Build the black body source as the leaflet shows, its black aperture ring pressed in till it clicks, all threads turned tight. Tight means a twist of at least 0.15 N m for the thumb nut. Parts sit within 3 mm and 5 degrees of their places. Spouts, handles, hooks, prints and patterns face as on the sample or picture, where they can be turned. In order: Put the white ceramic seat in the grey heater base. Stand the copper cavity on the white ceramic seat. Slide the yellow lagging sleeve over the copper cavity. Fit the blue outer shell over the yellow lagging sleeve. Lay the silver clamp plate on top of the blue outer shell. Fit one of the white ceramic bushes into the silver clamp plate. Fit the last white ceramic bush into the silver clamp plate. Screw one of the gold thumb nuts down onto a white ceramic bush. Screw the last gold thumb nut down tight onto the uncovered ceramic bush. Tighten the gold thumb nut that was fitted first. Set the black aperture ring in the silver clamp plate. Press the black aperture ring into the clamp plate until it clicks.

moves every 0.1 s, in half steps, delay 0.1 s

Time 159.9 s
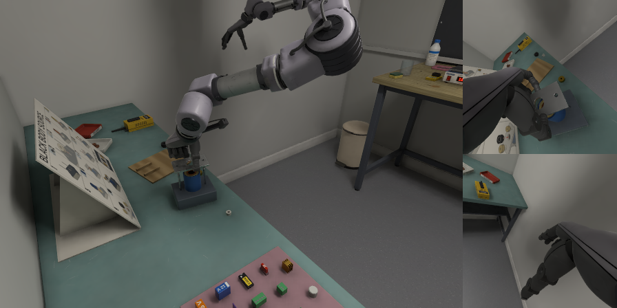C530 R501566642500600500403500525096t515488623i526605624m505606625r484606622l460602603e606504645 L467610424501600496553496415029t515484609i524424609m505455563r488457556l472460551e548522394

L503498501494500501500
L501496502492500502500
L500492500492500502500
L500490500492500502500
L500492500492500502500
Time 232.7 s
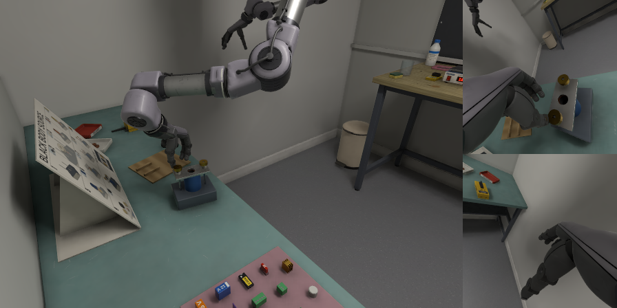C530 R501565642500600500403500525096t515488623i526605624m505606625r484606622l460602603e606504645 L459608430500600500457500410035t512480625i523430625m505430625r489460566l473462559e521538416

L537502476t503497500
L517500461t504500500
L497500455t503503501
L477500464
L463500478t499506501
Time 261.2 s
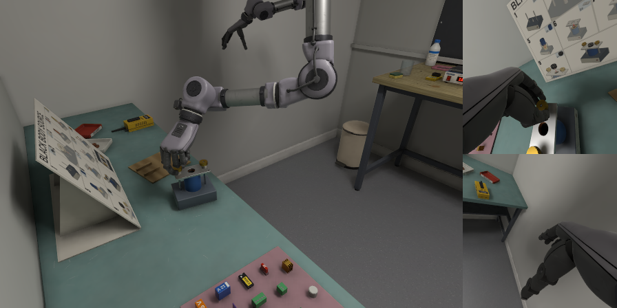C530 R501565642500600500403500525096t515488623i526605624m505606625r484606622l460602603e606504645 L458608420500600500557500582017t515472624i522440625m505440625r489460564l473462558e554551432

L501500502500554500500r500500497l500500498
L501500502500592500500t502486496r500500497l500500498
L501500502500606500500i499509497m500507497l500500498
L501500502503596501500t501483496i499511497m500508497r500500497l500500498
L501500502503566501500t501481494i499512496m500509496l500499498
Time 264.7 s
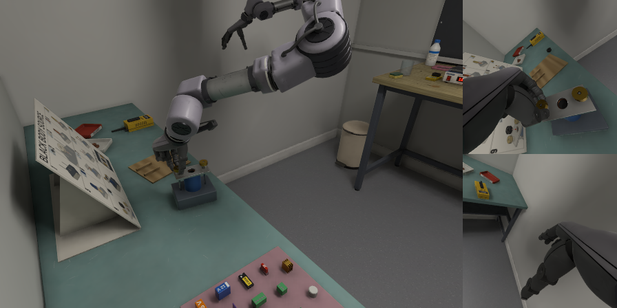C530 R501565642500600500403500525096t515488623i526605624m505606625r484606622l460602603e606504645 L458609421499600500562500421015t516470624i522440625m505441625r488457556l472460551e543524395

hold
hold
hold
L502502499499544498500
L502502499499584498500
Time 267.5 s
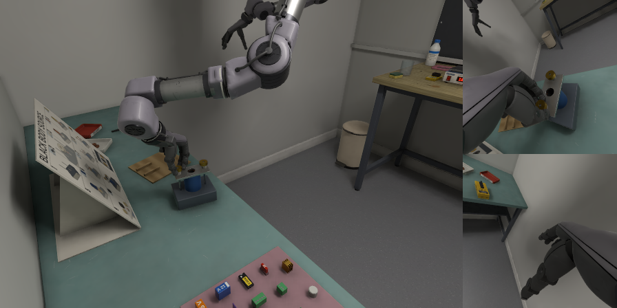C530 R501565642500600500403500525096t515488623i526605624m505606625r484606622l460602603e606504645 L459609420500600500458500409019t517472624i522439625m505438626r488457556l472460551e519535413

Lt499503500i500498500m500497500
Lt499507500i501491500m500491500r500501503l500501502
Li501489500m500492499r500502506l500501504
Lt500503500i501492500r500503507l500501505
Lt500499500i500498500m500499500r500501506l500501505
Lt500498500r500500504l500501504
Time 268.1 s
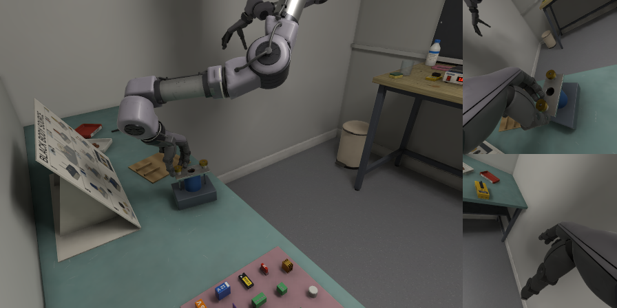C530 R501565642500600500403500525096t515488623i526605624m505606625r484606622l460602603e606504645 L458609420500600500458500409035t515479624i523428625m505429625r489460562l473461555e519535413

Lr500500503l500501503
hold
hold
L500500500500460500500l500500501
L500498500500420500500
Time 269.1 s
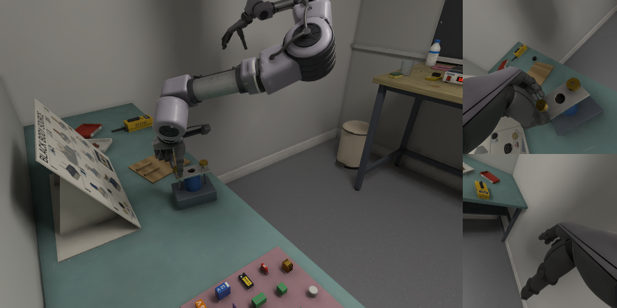C530 R501565642500600500403500525096t515488623i526605624m505606625r484606622l460602603e606504645 L458609421501600499546499411033t515477624i523429625m505429626r489460566l473462560e538526398

L501500502501414502500
L499498503501416502500
L497498504499416503500
L497500504499414503500
L498500501499408503500
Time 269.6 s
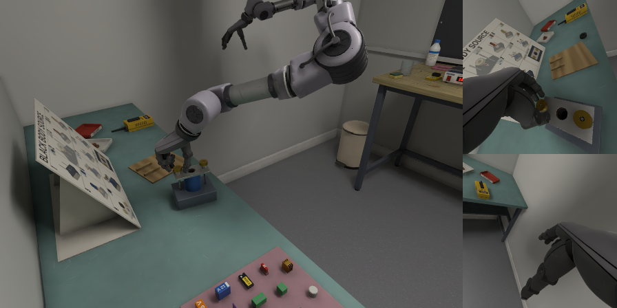C530 R501565642500600500403500525096t515488623i526605624m505606625r484606622l460602603e606504645 L458609421501600500595499469033t515477624i523429625m505429626r489460566l473462560e554529399

L497500499499414503500
L498500501499450503500
L500500500498482501500
L499498498498496501500
hold
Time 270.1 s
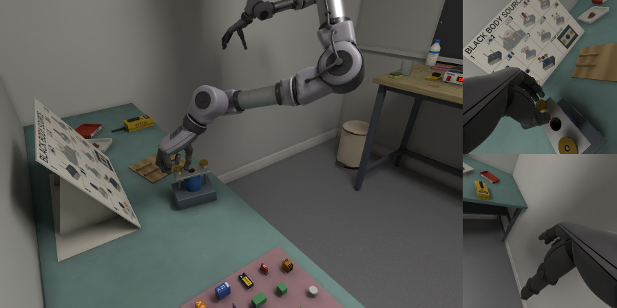C530 R501565642500600500403500525096t515488623i526605624m505606625r484606622l460602603e606504645 L458609421500600500599500517033t515477624i523429625m505429626r489460566l473462560e560539412

L500500500
Lt500498500i500502500m500503500
Lt500494500i499505500m500507500
Lt500491500i499508500m500506500
Lt500495500i500505500m500506500
Lt500501500i500505500m500505500
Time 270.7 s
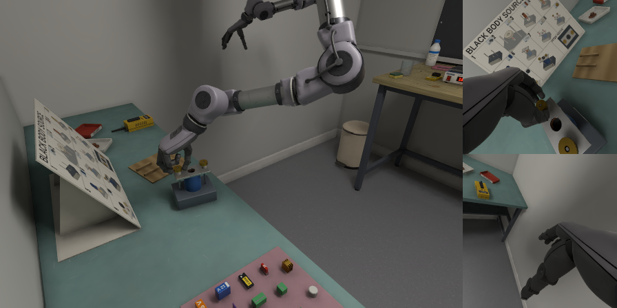C530 R501565642500600500403500525096t515488623i526605624m505606625r484606622l460602603e606504645 L458609421500600500598500517023t515472625i522434625m505435626r489460566l473462560e560539412

Lt500497499i500501500m500502499
Lt502480494i499508497m500508496r500499498l500500498
Lt504465485i499515494m500514492r500500497
L500500500500508500500t505460480i499518492m500518490r500500497l500500497
L499498498500532500500t504462481r500500497
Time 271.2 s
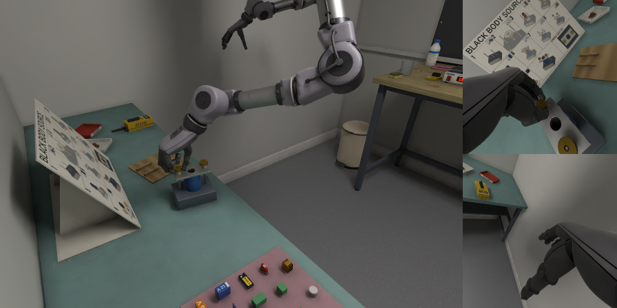C530 R501565642500600500403500525096t515488623i526605624m505606625r484606622l460602603e606504645 L458609421500600500599500517015t516468624i522439624m505438625r489460564l473462558e560539411

L499498498500554500500i499518493m500519491r500500497l500500498
L499498498500564500500r500500497l500500498
L497500499500560500500t500465483i499517493m500517491r500500497l500500498
L498500501501544502500t499467485i499517494m500515493r500499497l500500498
L499498503501526502500t497470487i499516494m500513494l500499498
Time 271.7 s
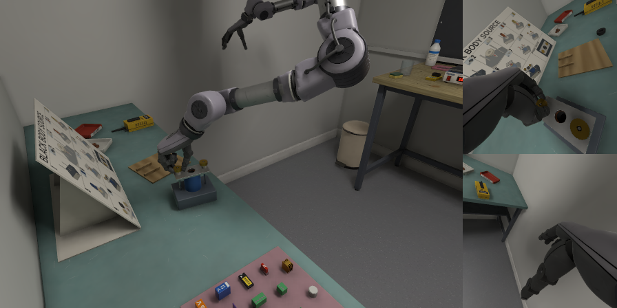C530 R501566642500600500403500525096t515488623i526605624m505606625r484606622l460602603e606504645 L458609420500600500596500471013t520468624i522439625m505440624r489460559l473462554e556530401

L499500503500514500500t496472488i499515495m500511495r500499498l500499498
L499500503t495474489i499514495m500511495r500499498l500499498
L499500503502504499500t494475490i499513495m500510495r500499499
Lt495477491i499509496r500498499l500499499
Li500508497m500513494
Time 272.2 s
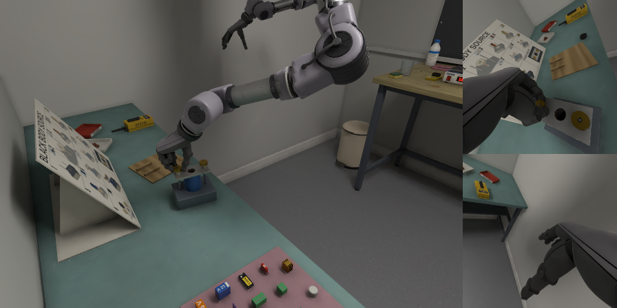C530 R501565642500600500403500525096t515488623i526605624m505606625r484606622l460602603e606504645 L459609421500600501593500463013t517468624i522441624m505438625r488458556l473461552e554529400

Lt497475490l500499499
L496498495498506501500t498473489i499510497m500515494
L497500495498526501500t498472488i499510496m500515493
L497500495498540501500t497472488
L496498495500536500500t497473489
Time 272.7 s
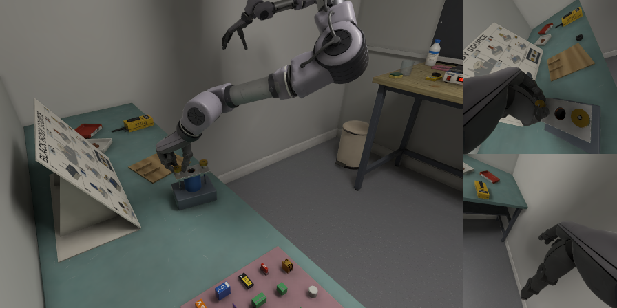C530 R501565642500600500403500525096t515488623i526605624m505606625r484606622l460602603e606504645 L459609421500600500588500452013t518468624i522441624m505438625r488457555l472460551e552526397

L496498495500524500500
L496498495500514500500
Lt495474489i500507498m500516493
L492498493498504501500
hold
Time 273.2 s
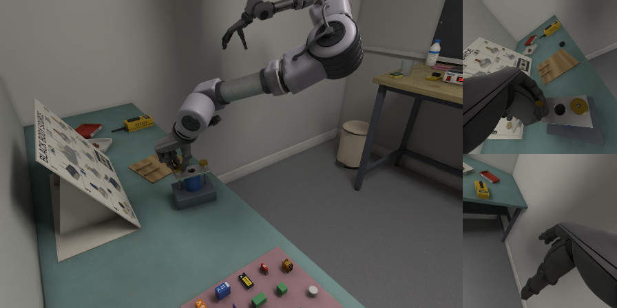C530 R501565642500600500403500525096t515488623i526605624m505606625r484606622l460602603e606504645 L459609422500600501579501439010t518466623i521444623m505438625r488457555l472460551e549525396

Lt494477490i500504498
Lt494478491i500503499m500515493
Lt496485495i500502499m500510496
Lt499496499i500501500m500503499
Lt501500500i500500501m500499500
Lt499500500i500499500
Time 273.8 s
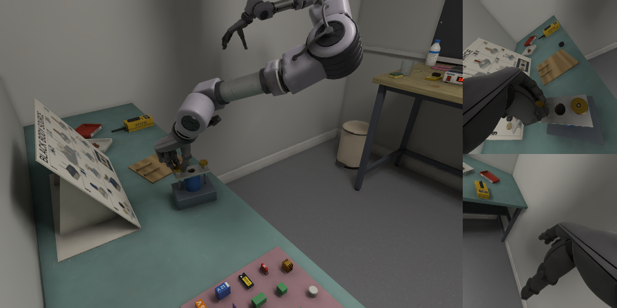C530 R501565642500600500403500525096t515488623i526605624m505606625r484606622l460602603e606504645 L459609422500600501578500438013t519468624i521443624m505437626r488457555l472460551e549525396

Lm500499500
Lt498500499i500499499m500499500
Lt498502499i500497500m500496500
Lt496507500i501491501m500493500r500502504l500501503
L498500496t495508500i501489501m500495500r500501505l500501504
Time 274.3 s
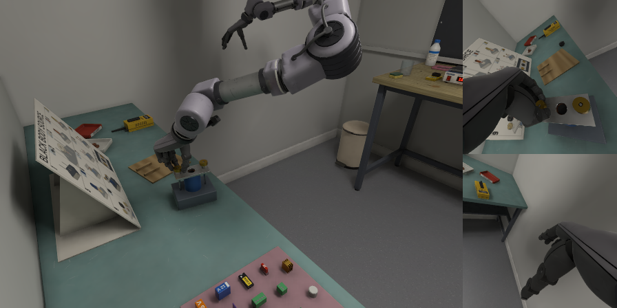C530 R501565642500600500403500525096t515488623i526605624m505606625r484606622l460602603e606504645 L458609421500600500578500438023t518473624i522437624m505432625r488457556l472460551e548525396

Lt496507500r500501505l500501505
Lt499502501i500497501r500501505l500501505
Lr500501505l500501504
Lt501498500r500501504l500501503
hold
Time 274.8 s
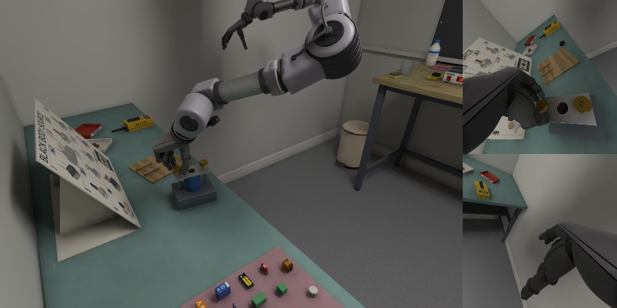C530 R501565642500600500403500525096t515488623i526605624m505606625r484606622l460602603e606504645 L458609421500600500578500438033t515478625i523430626m505430626r489459564l473462558e548525396

Lr500501501
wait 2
Lt500498501i500503500m500503500
Lt500495501i499506500m500506500
Lt500492500i499506500
Li499506500m500506500
Lt500498499
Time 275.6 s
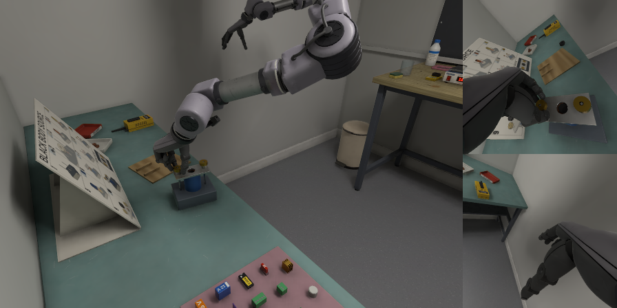C530 R501565642500600500403500525096t515488623i526605624m505606625r484606622l460602603e606504645 L458609421500600500578500438022t515472625i522435626m505435626r489460566l473462559e549525396

Lt501488496i500506498m500505497r500500499l500500499
Lt503473490i499512495m500511494r500500497l500500498
Lt505462482i499517492m500516491l500500497
L498498501500508500500t505462481i499518492m500517491r500500497
L498498501499530498500t505462481i498519492m500517492r500500497l500500498
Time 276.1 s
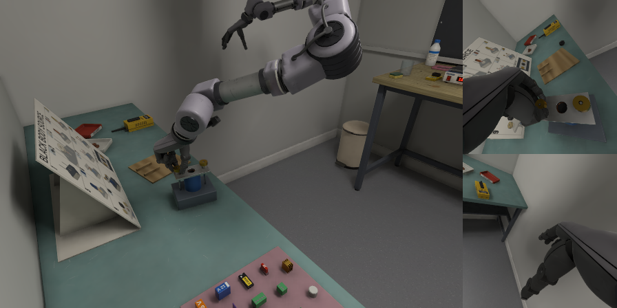C530 R501565642500600500403500525096t515488623i526605624m505606625r484606622l460602603e606504645 L459609421500600500578500438015t515468624i522439625m505438624r489460563l473462557e549525396

L499498498500552500500l500500498
L499498498500564500500t503464482r500500497l500500498
L499496498500560500500t501466484i499517493m500516492l500499498
L497496499502542499500t500469486i499515494m500516493r500499497l500499498
L497496499502526499500t498471487m500515493l500499498
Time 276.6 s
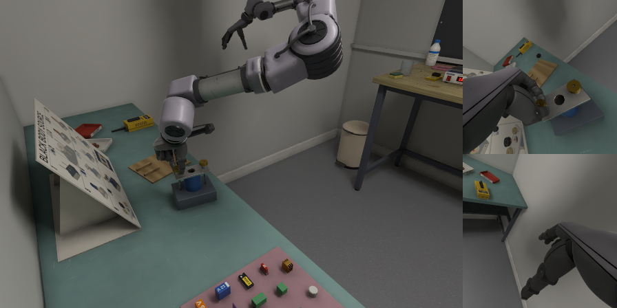C530 R501565642500600500403500525096t515488623i526605624m505606625r484606622l460602603e606504645 L459609421500600500541500409013t519467623i522440624m505438624r489460558l473461553e539525397

L497498499500516500500t497473489i499514495m500514494r500499498l500499498
Lt496474489i499513495m500513494r500499499
L497498499500504500500t495475489r500499499l500499499
Lt495475490i499512496r500498499
Lt494475490
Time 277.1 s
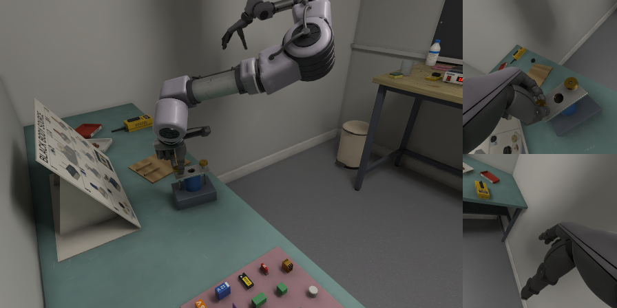C530 R501565642500600500403500525096t515488623i526605624m505606625r484606622l460602603e606504645 L459609421500600501535501406013t520467624i522440625m505438625r488457556l472460551e537526398

hold
Lt496483494i499508497m500509496
L496498497498502501500t499496499i500501500m500502500
Lt501500500i500498501m500501500r500501500
Lt501501500i500498501m500500499
Li500498499m500500499
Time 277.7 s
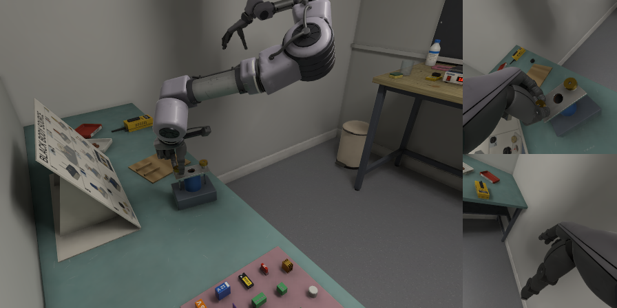C530 R501565642500600500403500525096t515488623i526605624m505606625r484606622l460602603e606504645 L459609421500600500534500406015t520468624i522440625m505437625r488457556l472460551e537526398

Lt499501499i500499499m500499499
L497498499t499503500i500496500m500497500
Lt497508500i501492500m500492500r500501504l500501503
Lt496508500i501492500m500494500r500501505l501502505
Lt496504500i500496500m500497500r500501505l501502506
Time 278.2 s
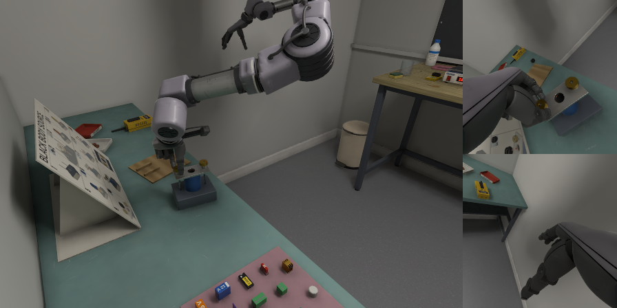C530 R501565642500600500403500525096t515488623i526605624m505606625r484606622l460602603e606504645 L458609421500600500534500406025t519473624i522434625m505432625r488458557l472460552e537526398

Lm500500501r500501506l500501505
Lr500501505
Ll500500502
hold
Lr500500501
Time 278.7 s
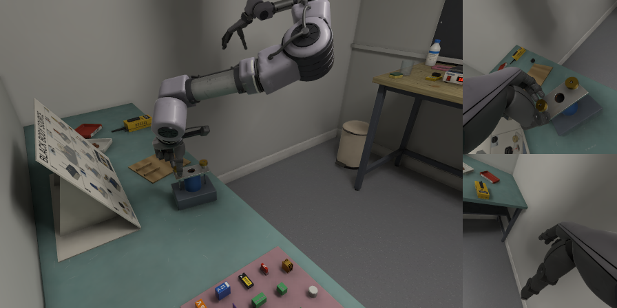C530 R501565642500600500403500525096t515488623i526605624m505606625r484606622l460602603e606504645 L458609421500600500534500406032t515477624i523430625m505429626r489460565l473462559e537526398

L500496500t500503501i500497501m500497500
L503478501500496500500
L507466501500490500500t500502500i500498500
L518476505500480500500
L525490510500470500500
L529496515500464500500
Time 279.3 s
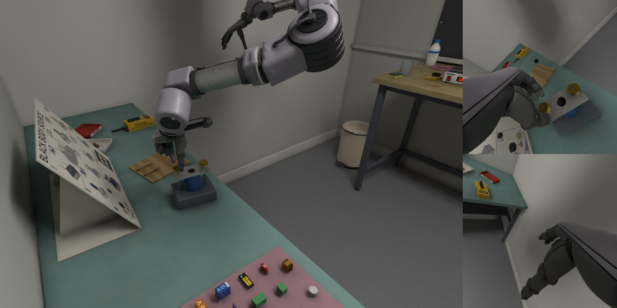C530 R501565642500600500403500525096t515488623i526605624m505606625r484606622l460602603e606504645 L461604421500600500544500410038t515480624i523427625m505427626r489460566l473462559e542517390

L528496513500462500500
L528498513500462500500
L531498514503462501500
L529498515503462501500
L528498513500462500500
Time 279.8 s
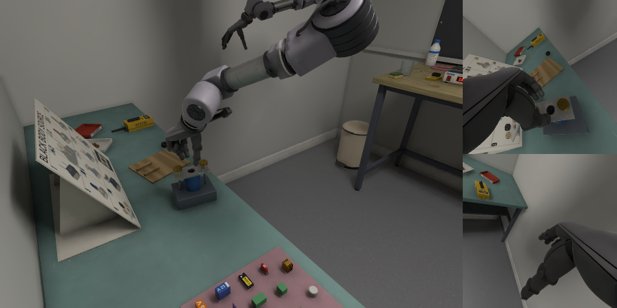C530 R501565642500600500403500525096t515488623i526605624m505606625r484606622l460602603e606504645 L469603425500600500572500431038t515480624i523427625m505427626r489460566l473462559e552512387

L528498513500464500500
L526500514500466500500
L522514510500470500500
L517528508500478500500
L508532503
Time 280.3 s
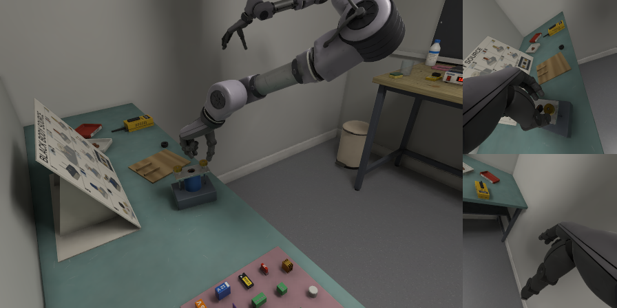C530 R501565642500600500403500525096t515488623i526605624m505606625r484606622l460602603e606504645 L475603428501600500589500453038t515480624i523427625m505427626r489460566l473462559e564517392

L500526500498488501500
L497514499498460501500
L500506500500430500500
L498500501501418502500
L497498499498418501500
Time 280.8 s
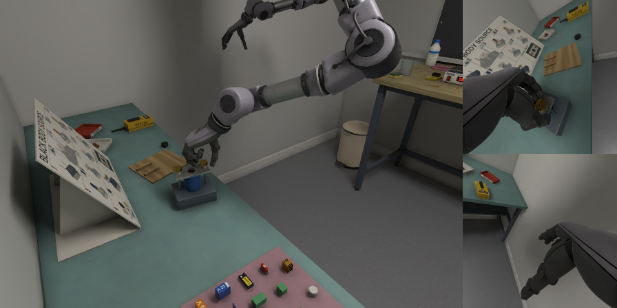C530 R501565642500600500403500525096t515488623i526605624m505606625r484606622l460602603e606504645 L476609428501600500600499491038t515480624i523427625m505427626r489460566l473462559e574532408

L497498499498416501500
L498500501500414500500
L500500500500418500500
L499500498498426501500
L499500498498456501500
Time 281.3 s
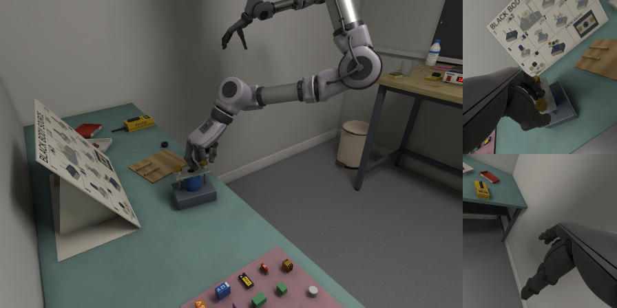C530 R501565642500600500403500525096t515488623i526605624m505606625r484606622l460602603e606504645 L476609428500600501579499561038t515480624i523427625m505427626r489460566l473462559e574546430

hold
L501500497499498498500
hold
hold
hold
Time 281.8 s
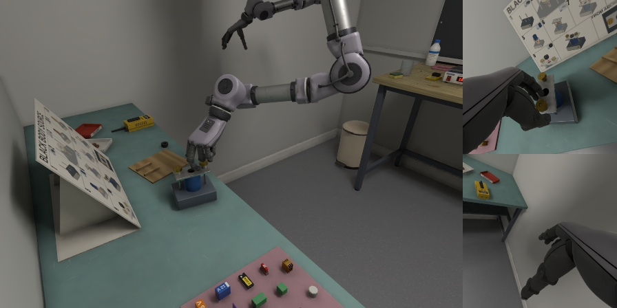C530 R501565642500600500403500525096t515488623i526605624m505606625r484606622l460602603e606504645 L476609428500600500571500571038t515480624i523427625m505427626r489460566l473462559e573547432

hold
Lt500498500i500502500m500503500
Lt500495500i500504500m500506500
Li500504500
Lt500496500i500504500m500506500
Lt500497500i500504500m500506500
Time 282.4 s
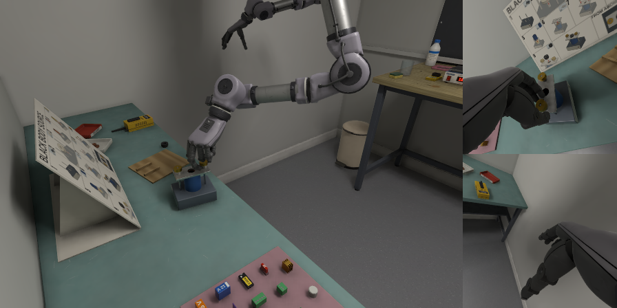C530 R501565642500600500403500525096t515488623i526605624m505606625r484606622l460602603e606504645 L476609428500600500571500571029t515475624i522431625m505432626r489460566l473462559e573547432

Lt500497500i500504500m500506500
Lt500496500i500504500m500506500
Lt500496500i500505500m500506499
L500500500t500501500i500505500m500500499
Li500505500m500500499
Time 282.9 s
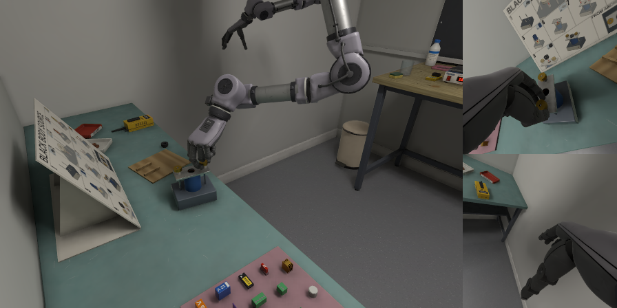C530 R501565642500600500403500525096t515488623i526605624m505606625r484606622l460602603e606504645 L476609428500600500571500571019t515472625i522438625m505438626r489460566l473462559e573547432

Lt500497500i500501500m500503499
Lt501488497i500504498m500508497r500500498l500500499
Lt501482495i499507497m500510496r500500497l500500497
Li499508497r500500497
L500500500500512500500r500500497l500500498
L500500500500552500500r500500497l500500498
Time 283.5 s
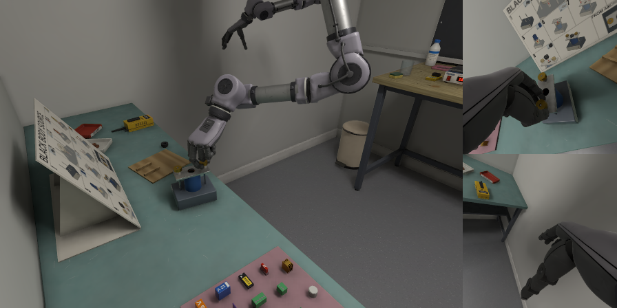C530 R501565642500600500403500525096t515488623i526605624m505606625r484606622l460602603e606504645 L476609428500600500571500571016t515470624i522439625m505439625r489460563l473462557e573547432

L501500502500586500500m500509496r500500497l500500498
L501500502500602500500t500482494i499509497m500510496r500500497l500500498
L503500501500606500500t499480493i499510496m500512495r500499497l500499498
L502500499503602501500t499479493l500499498
L502500499503600501500t498479493i499510497r500499498l500499498
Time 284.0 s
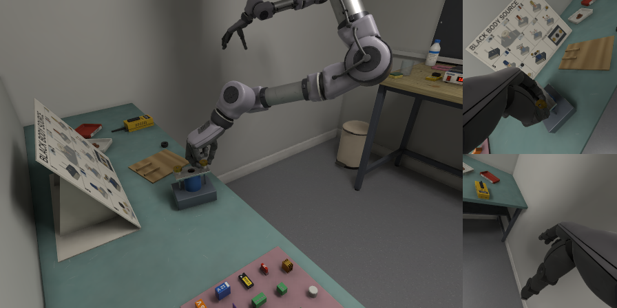C530 R501565642500600500403500525096t515488623i526605624m505606625r484606622l460602603e606504645 L476609428500600499600500497015t517470624i522440624m505439625r488459558l473462554e573531406

L502500499500592500500i499509497m500513494r500499498l500499498
L501500497500584500500
L501500497502566499500
L499500498502544499500
L499500498502524499500
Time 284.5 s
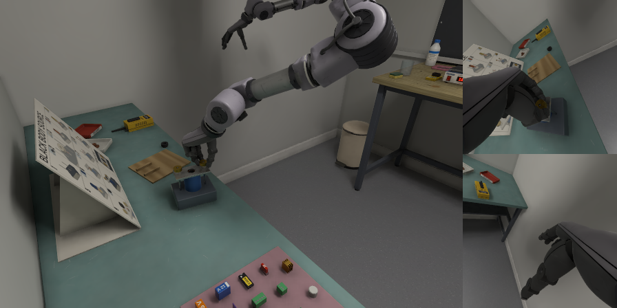C530 R501565642500600500403500525096t515488623i526605624m505606625r484606622l460602603e606504645 L476609428500600500573500432015t517470624i522440625m505440625r488458556l472461551e559518391

L499500498500512500500
hold
hold
hold
Lt498479492r500499500l500499499
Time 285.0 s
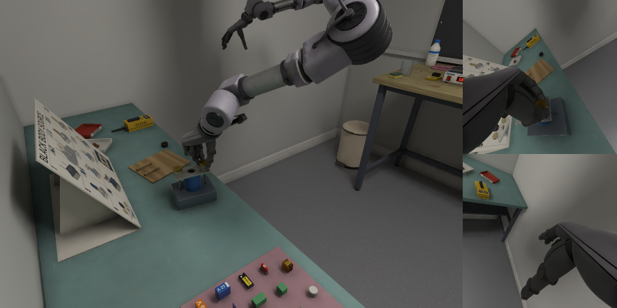C530 R501565642500600500403500525096t515488623i526605624m505606625r484606622l460602603e606504645 L476609428500600500567500426015t517470624i522440625m505440625r488458556l472461551e557517390

hold
L499500498499512498500
L499500498499542498500
L498500496500568500500
L499500498500564500500
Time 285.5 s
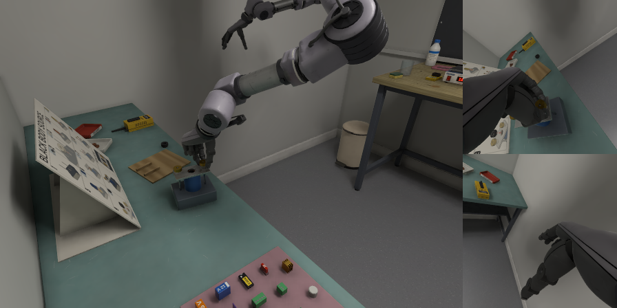C530 R501565642500600500403500525096t515488623i526605624m505606625r484606622l460602603e606504645 L476609428500600500557500418015t516470624i522440625m505439625r488457556l472460550e554516390

L499498498500544500500
L497498499502524499500
L497500499502512499500
Lt498479493i499508498
hold
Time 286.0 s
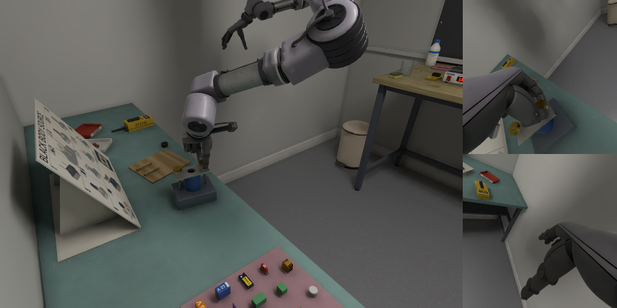C530 R501565642500600500403500525096t515488623i526605624m505606625r484606622l460602603e606504645 L477609428500600501525501403015t516470624i522440625m505439625r488457556l472460550e547518391

hold
hold
hold
L497500499500508500500
L497500499498546501500
